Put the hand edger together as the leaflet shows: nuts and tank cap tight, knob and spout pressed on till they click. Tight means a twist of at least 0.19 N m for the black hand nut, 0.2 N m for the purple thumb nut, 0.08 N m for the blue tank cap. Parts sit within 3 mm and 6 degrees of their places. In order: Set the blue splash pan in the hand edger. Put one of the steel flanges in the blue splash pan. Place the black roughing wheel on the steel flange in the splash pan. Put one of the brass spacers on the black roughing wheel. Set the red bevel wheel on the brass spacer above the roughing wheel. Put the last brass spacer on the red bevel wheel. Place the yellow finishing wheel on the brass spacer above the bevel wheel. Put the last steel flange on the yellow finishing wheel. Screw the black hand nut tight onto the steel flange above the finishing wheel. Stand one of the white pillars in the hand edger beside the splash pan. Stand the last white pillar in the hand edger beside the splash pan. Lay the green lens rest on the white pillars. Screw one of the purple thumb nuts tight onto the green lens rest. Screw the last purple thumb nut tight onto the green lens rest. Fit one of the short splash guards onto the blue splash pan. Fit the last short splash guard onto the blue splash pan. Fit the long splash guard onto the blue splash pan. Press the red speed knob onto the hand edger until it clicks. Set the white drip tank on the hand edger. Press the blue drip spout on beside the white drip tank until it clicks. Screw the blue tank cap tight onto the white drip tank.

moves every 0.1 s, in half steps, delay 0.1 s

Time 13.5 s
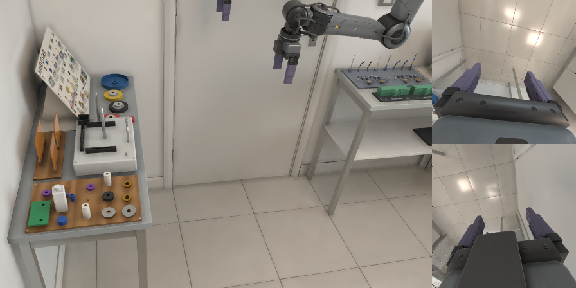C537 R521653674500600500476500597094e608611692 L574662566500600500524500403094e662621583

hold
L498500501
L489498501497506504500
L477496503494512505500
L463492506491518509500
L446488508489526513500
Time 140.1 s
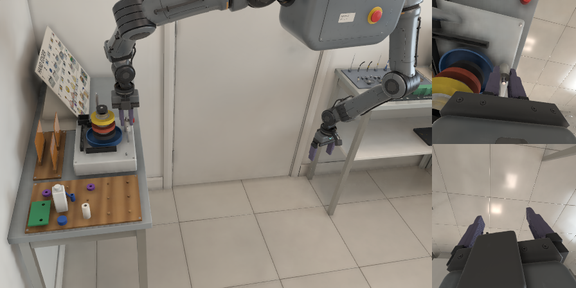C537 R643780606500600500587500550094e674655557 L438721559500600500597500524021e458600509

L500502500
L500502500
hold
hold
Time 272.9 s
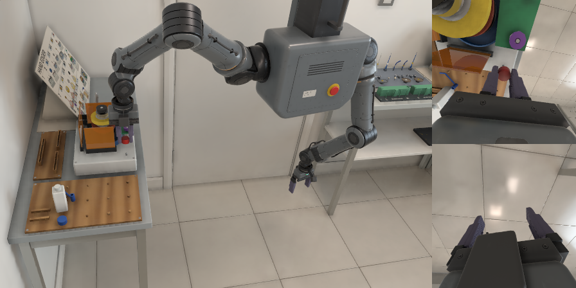C537 R638853629500600500587500550094e668727580 L443717525500600500597500522027e490596493

L500532496
hold
hold
hold
L501510502
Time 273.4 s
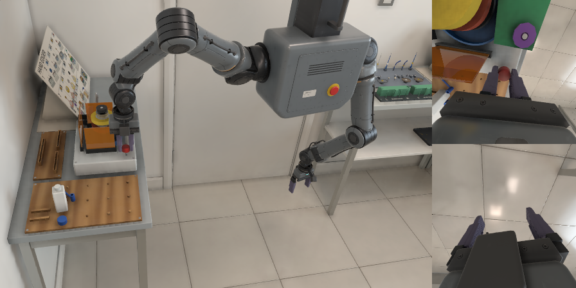C537 R638853629500600500587500550094e668727580 L443722524500600500597500522027e487600493

L501520502
L500524500
L500522500
L500518500
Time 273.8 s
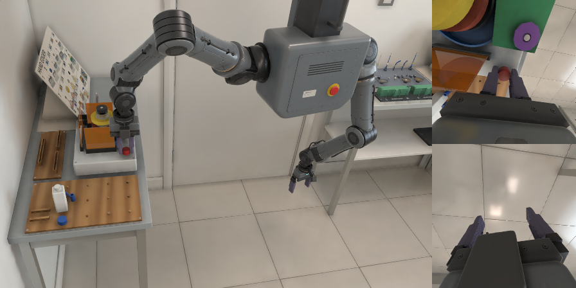C537 R638852629500600500587500550094e668727580 L443726524500600500597500522027e485601493

L500514500
L500514500
L500516500
L501516502
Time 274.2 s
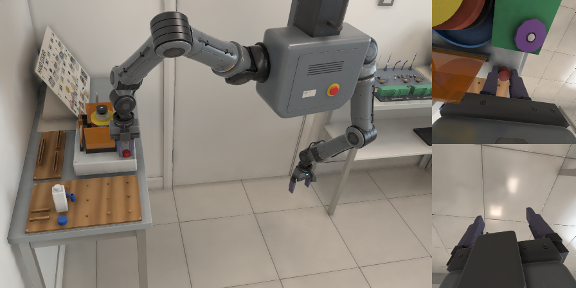C537 R638853629500600500587500550094e668727580 L443728524500600500597500522027e484603493

hold
L501506502500500500500
L501498502
L500494500
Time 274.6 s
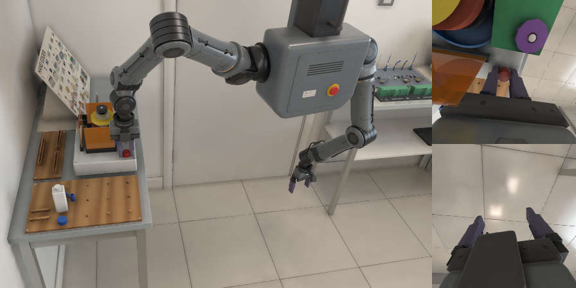C537 R638853629500600500587500550094e668727580 L443728524500600500597500523027e483603494

L498490501
hold
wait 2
L498494501500500500510
L500498500
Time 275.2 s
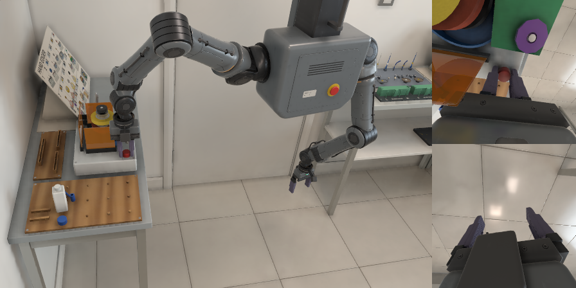C537 R638852629500600500587500550094e668727580 L443728524500600500597500523027e483603494

hold
hold
L501500502
hold
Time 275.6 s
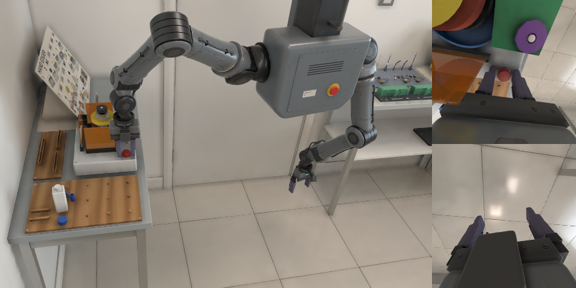C537 R638852629500600500587500550094e668727580 L443728524500600500597500523037e484603494

hold
hold
L498478496
L494454492500500500515
L479444473e533476494
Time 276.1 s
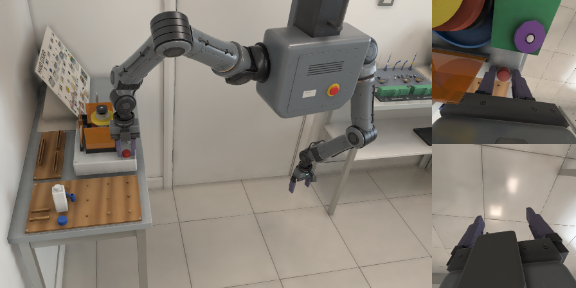C537 R638853629500600500587500550094e668727580 L443726524500600500597500523037e485602494

L463446452500498500500
L447460429500496500500
L432478409500496500500
L426492401500496500500
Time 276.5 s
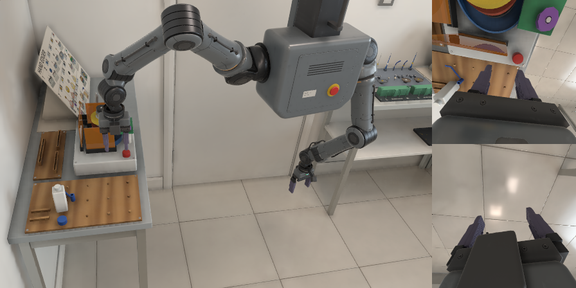C537 R638852629500600500587500550094e668727580 L436715514500600500597500524052e490597493

L427498400500496500500
L427500400500496500500
L426502401
L427502403498496501500
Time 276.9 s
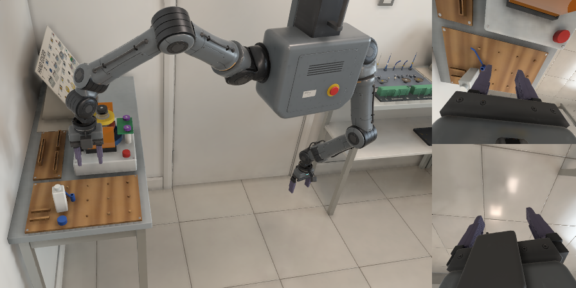C537 R638852629500600500587500550094e668727580 L419714492501600500596499527052e484601495

L432500409
L447500429499498503500
L464502453
L482502478
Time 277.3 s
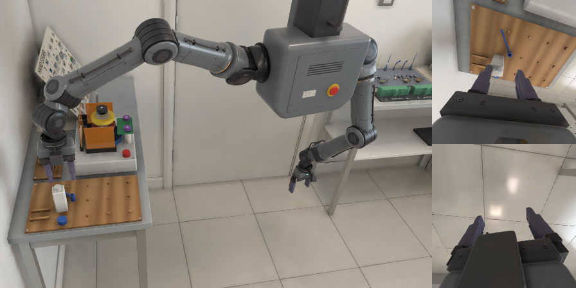C537 R638853629500600500587500550094e668727580 L405714472500600500596500529052e473611498

L495502494
hold
hold
L502514499499494498500
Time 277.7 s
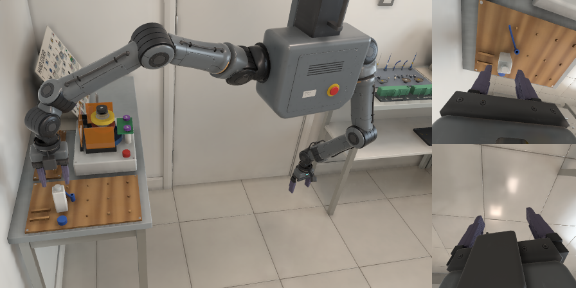C537 R638853629500600500587500550094e668727580 L402714469500600500596500529052e471613499

L503530501499490498500
L503542501500492500500
L502544499e495532487
L500542500e493532490
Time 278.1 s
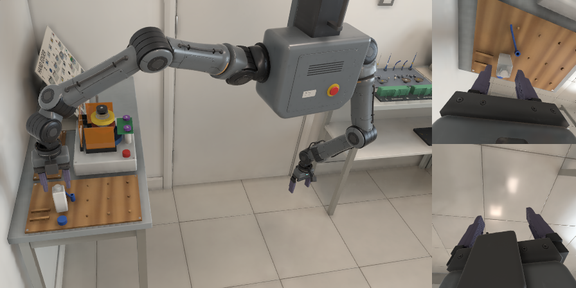C537 R638852629500600500587500550094e668727580 L403720469500600500594500534052e470617498

L500534500
L500520500
hold
hold
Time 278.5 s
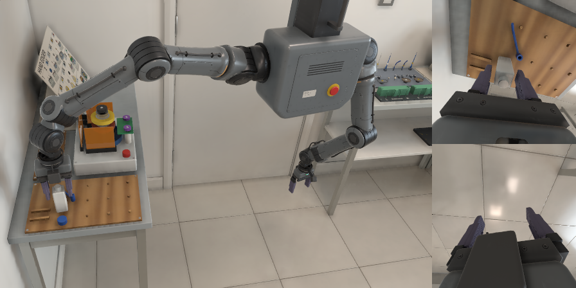C537 R638852629500600500587500550094e668727580 L403728469500600500594500534052e469622497

L500498500500500500460
L500500500500500500460
L500500500500500500460
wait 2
L500500500500500500460
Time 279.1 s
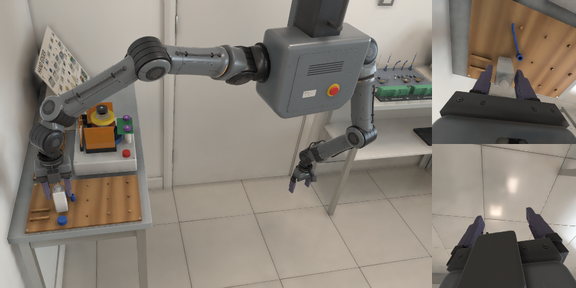C537 R638853629500600500587500550094e668727580 L403727469500600500594500534041e469622497

hold
hold
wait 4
L501476502
L499450507
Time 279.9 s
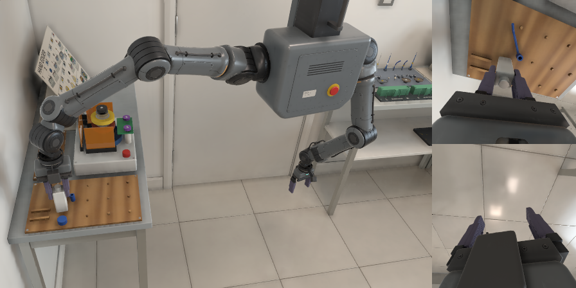C537 R638853629500600500587500550094e668727580 L403727470500600500594500534037e469622497

L497422524
L496406547502502499500
L494404571
L492414588502504499500
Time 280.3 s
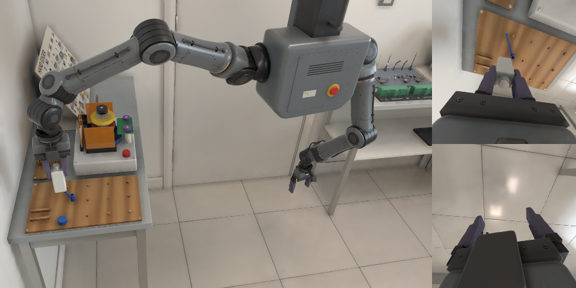C537 R638853629500600500587500550094e668727580 L402709477500600500594500534037e473611499

L492426601
L493436607499504498500e506460533
L491444611499504498500
L490448614502504499500
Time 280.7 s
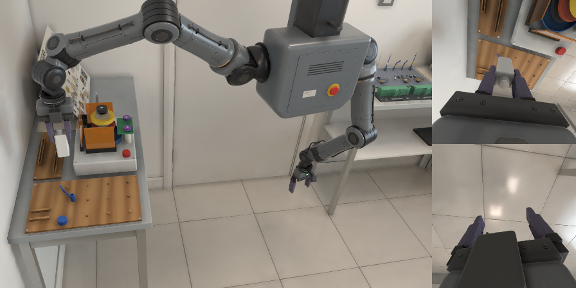C537 R638852629500600500587500550094e668727580 L400693499500600499595500531037e475599506

L491452616502504499500
L491452616500504500500
L491454616500504500500
L492458617502504499500
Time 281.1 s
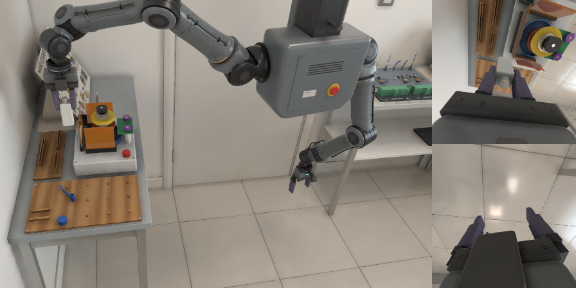C537 R638853629500600500587500550094e668727580 L398682525500600499596500528037e475593516

L490466618502504499500
L490476618500504500500
L491496616
L493520607503504501500
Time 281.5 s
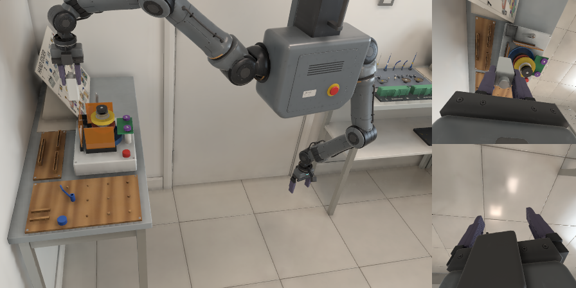C537 R638853629500600500587500550094e668727580 L396675552500600499597500525037e472590530

L494550582
L495578555500502500500
L497600529
L498608510
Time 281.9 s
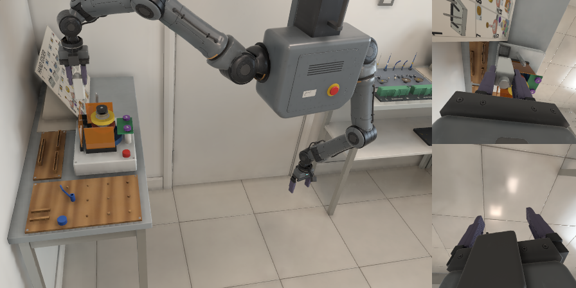C537 R638853629500600500587500550094e668727580 L395689568501600499597499523037e465595538

L500590500e472550481
L500562500e483536484
L500532500
hold
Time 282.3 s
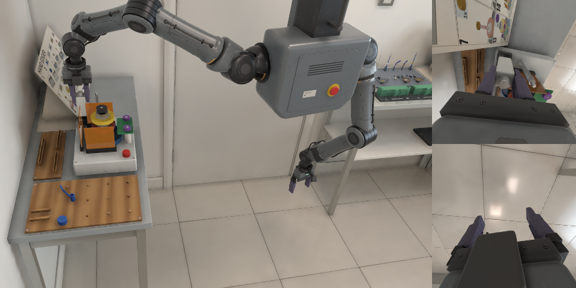C537 R638853628500600500587500550094e668727580 L395706569500600500597500523037e459606536

hold
hold
L499512498
L498526501
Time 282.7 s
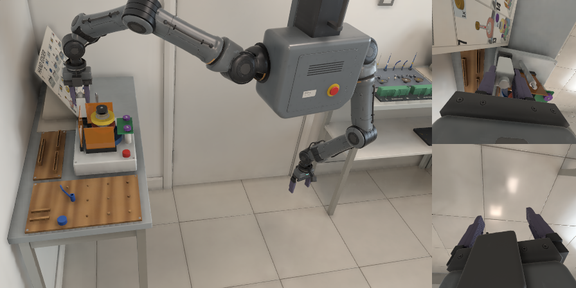C537 R638853629500600500587500550094e668727580 L395707569500600500597500523037e459606536

L500534500
L500534500501500502500
L500524500
L500510500500500500510
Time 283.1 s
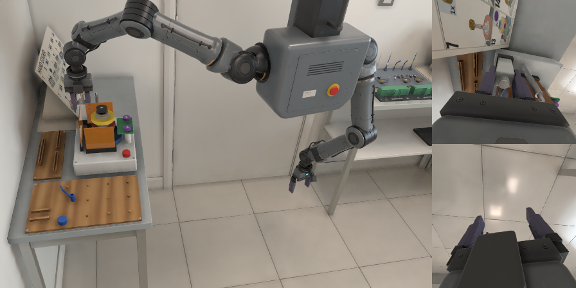C537 R638852629500600500587500550094e668727580 L395714569500600500597500523037e457610536

L500504500500500500508
hold
hold
hold
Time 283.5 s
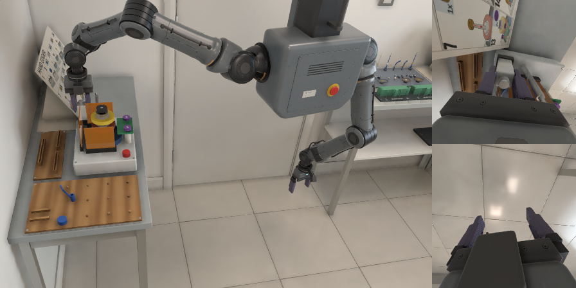C537 R638853629500600500587500550094e668727580 L395715569500600500597500523043e456610536

hold
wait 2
L500478500
L499456498
L499430489500498500500
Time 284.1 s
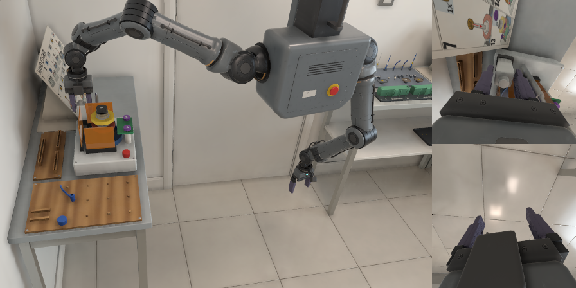C537 R638853629500600500587500550094e668727580 L395713569500600500597500523045e457610536

L503416476500496500487
L507424453499492498500
L511444431499486498500
L513468409499482498500
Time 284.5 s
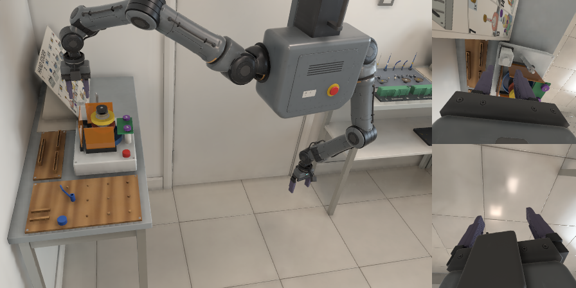C537 R638853629500600500587500550094e668727580 L395697563500600500596500527045e463601532

L516490392497480499500
L517510387497480499500
L518522389499480498500
L518530391498478496500
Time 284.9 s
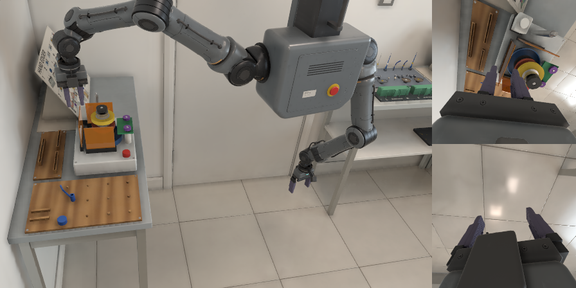C537 R638853629500600500587500550094e668727580 L399693540500600499591500541032e469598519

L515534391496478497500
L516538392497480499500
L517540394499480498500
L517544394499480498500
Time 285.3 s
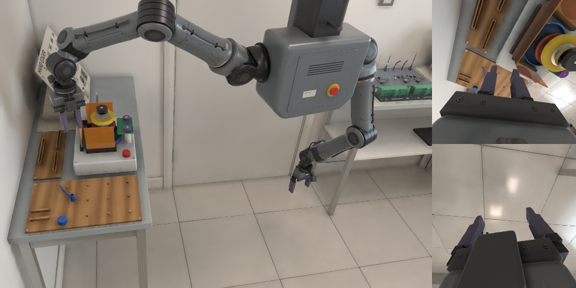C537 R638852629500600500587500550094e668727580 L403701516502600498584499555032e472600509

L516548397499482498500
L514556402497482499500
L513564408498482501500e498546465
L513574421500484500500
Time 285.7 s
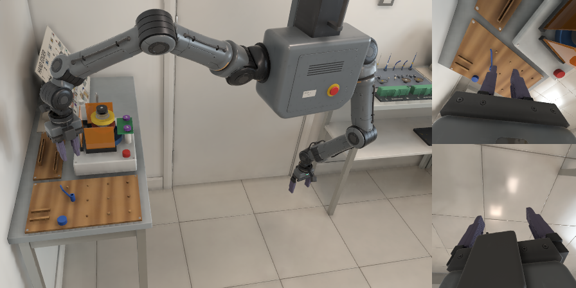C537 R638853629500600500587500550094e668727580 L406712493504600498574498567032e473607502

L510580438500488500500
L506568463
L502550486498498501500
L500526496
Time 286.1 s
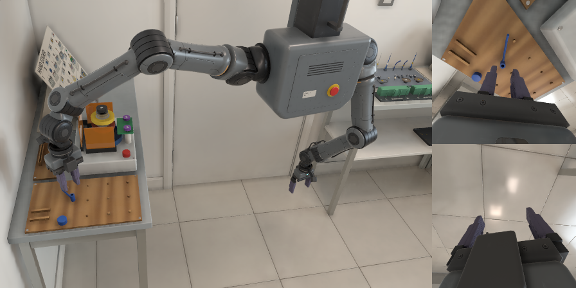C537 R638852628500600500587500550094e668727580 L408728479504600499568498573032e471618497

hold
hold
hold
L501518502
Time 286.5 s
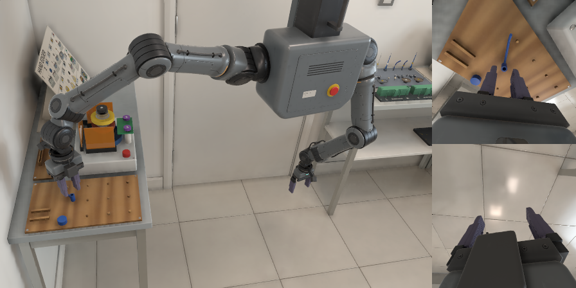C537 R638853629500600500587500550094e668727580 L408732479504600498568498573032e470620497

L503534501497498499500
L503540501
L500536500
L500522500
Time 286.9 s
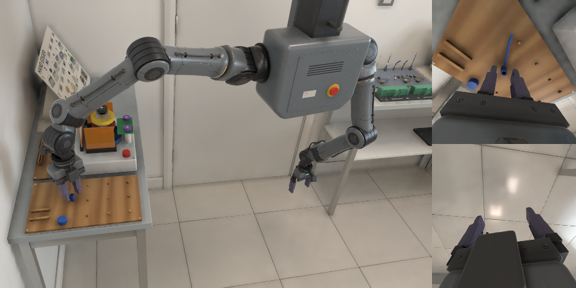C537 R638852629500600500587500550094e668727580 L409738479505600497567499574032e468623497

hold
hold
L500500500498500501468
hold
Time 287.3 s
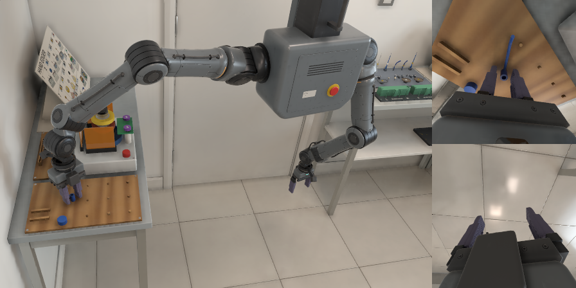C537 R638853629500600500587500550094e668727580 L409740479505600497567499574032e467625498

L500500500500500500500
hold
hold
hold
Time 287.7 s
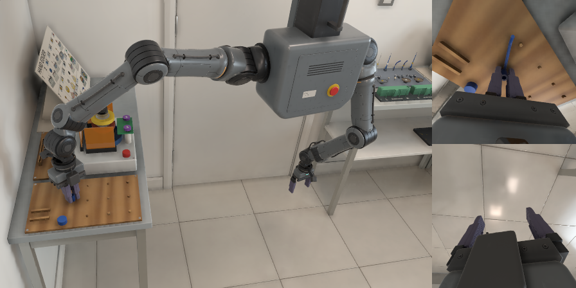C537 R638853629500600500587500550094e668727580 L409740479504600497567500574015e467625498

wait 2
R500498500 L500498500
R500492500e498490501 L500492500e501494497
R500484500e499480503 L500484500e501484497
R500476500e499472503 L500474500e500474500
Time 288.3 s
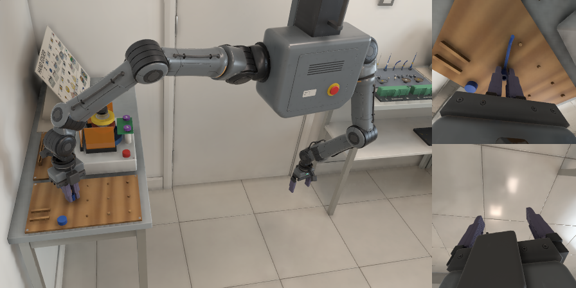C537 R638851629500600500587500550094e668726580 L409739479504600497567500574014e468624497

R500466500e500466500 L500466500e500466500
R500458500e501460497 L500458500e500460500
R500452500e504458495 L500452500e502456499
R500452500e503458494 L500452500e502456499
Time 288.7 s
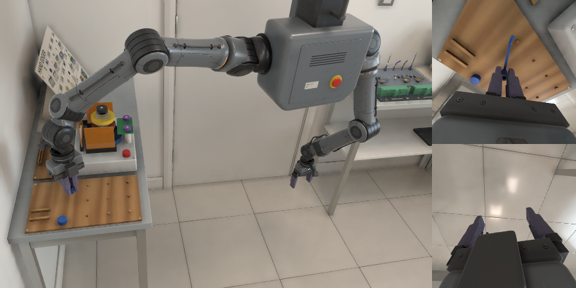C537 R638843629500600500587500550094e668719580 L409731479504600497567500574014e468617497

R500456500e503458496 L500456500e500458500
R499460498e500460500 L500460500e500460500
R500460500e500460500 L500460500e500460500
R500460500e500460500 L500458500e500460500
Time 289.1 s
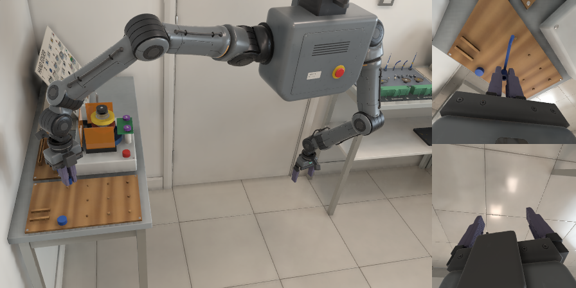C537 R638833629500600500587500550094e669710579 L409721479504600497567500574014e468607497

R500462500e498460501 L500462500e500460500
R500460500e500460500 L500460500e500460500
R500462500e500460500 L500462500e500462500
R502464499e498462501 L500462500e498462501
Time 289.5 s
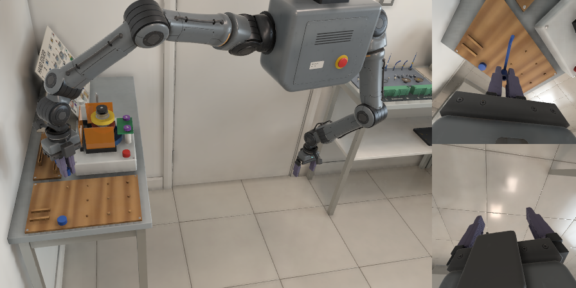C537 R638824629500600500587500550094e669701579 L409712479504600497567500574014e468598497

R500460500e500460500 L500460500e500460500
R498460501e500460500 L500460500e500460500
R500462500e498462501 L500462500e500462500
R500460500e500460500 L500462500e500462500
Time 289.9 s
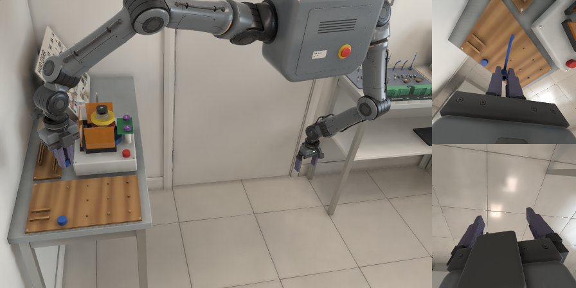C537 R638815629500600500587500550094e669692579 L409703479504600497567500574014e468589497

R500458500e502458499 L500458500e500458500
R500462500e501460502 L500460500e500460500
R500462500e500462500 L500462500e500462500
R500460500e501462497 L500462500e500462500
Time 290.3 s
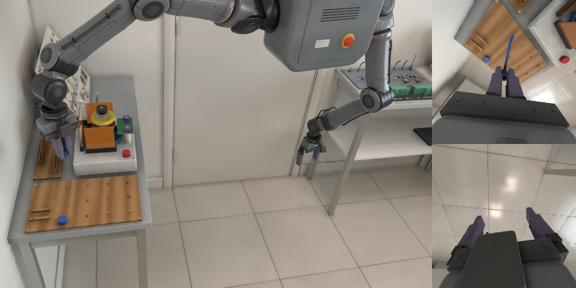C537 R638806629500600500587500550094e669683579 L409694479504600497567500574014e468580497

R499464498e498462501 L500464500e500464500
R499464498e499460503 L500462500e500462500
R500460500e500460500 L500460500e500460500
R501458502e500460500 L500458500e500460500
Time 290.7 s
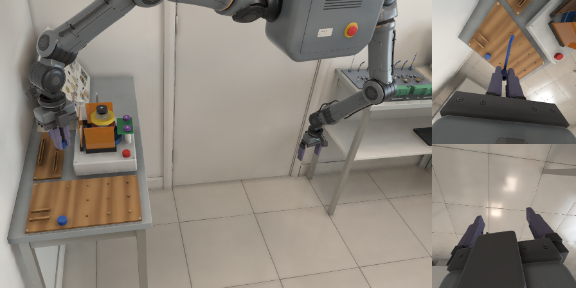C537 R638798629500600500587500550094e669674579 L409685479504600497567500574014e468572497

R500460500e500460500 L500460500e500460500
R500462500e498460501 L500462500e498460501
R500466500e497462504 L500466500e498464501
R500472500e495464507 L500472500e496468502
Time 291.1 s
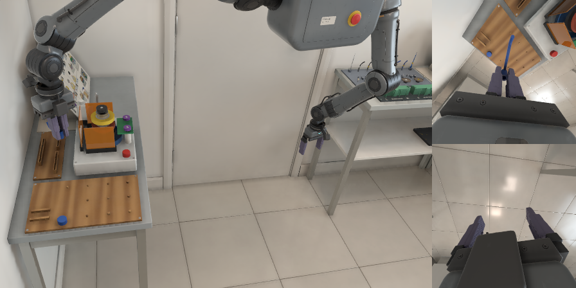C537 R638789629500600500587500550094e669665579 L409677479504600497567500574014e468563497

R500480500e495474507 L500480500e498478501
R498488501e499486503 L500488500
L500496500
hold
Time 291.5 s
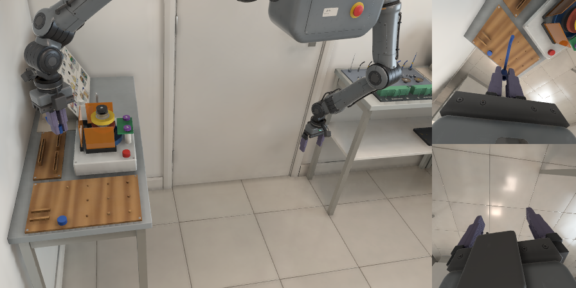C537 R638785629500600500587500550094e668660580 L409673479504600497567500574014e467558497

hold
hold
R479484502503494510460 L503490505500502500500
R453468504507484521460 L506484515500506500500
R421448505511476535460 L514492544500516500500
